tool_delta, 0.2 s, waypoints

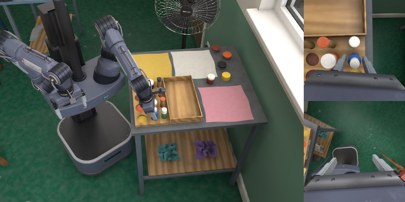R -363 1022 828, 0 100 0, -80 0 -60, 110. L 4 1184 932, 30 95 0, -2 0 -100, 49. Base. Camera 1238, -1 76 65, 100 1 0

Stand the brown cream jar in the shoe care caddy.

R500500500500500500500 L504500487500499500513 B500500500
